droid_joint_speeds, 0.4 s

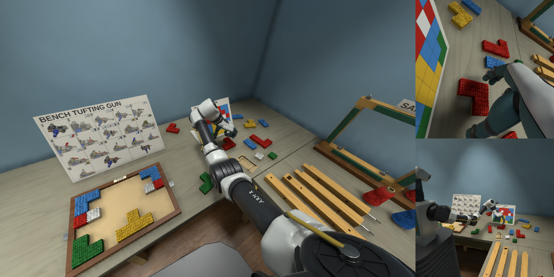R joints 57 6 51 -34 -106 91, 594 -397 73, 0 1 -100, -25 -97 -1, 89, tips 14 -6 124, 24 98 126, 7 99 126, -10 40 66, -21 39 60. Torso joints 258. Base. Head -26 38. Camera 124 -42 600, 64 -34 -69, -43 -90 5

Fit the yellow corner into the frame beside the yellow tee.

[0.00, 0.00, 0.01, 0.00, -0.01, 0.00, 0.07, 0.000, 0.000, 0.000, 0.000, 0.000, 0.000, 0.000, 0.000, 0.000, 0.000, 0.000, 0.000, 0.000, 0.000, 0.000, 0.000, 0.125, -0.250, -0.065, 0.00, 0.00]
